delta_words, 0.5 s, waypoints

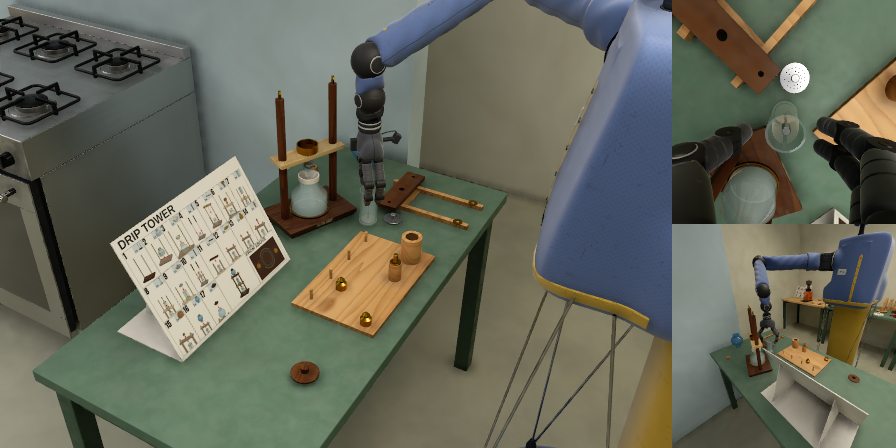R 88 1030 1658, 1 100 0, 19 0 -98, 77, tips 0 -51 177, 15 49 178, -15 49 178. Base. Camera 1136, 0 57 82, 100 0 0

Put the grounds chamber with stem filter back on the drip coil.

R down 11 away 1 tipaway 0 open 1t500500500i500500500m500501500 B500500500
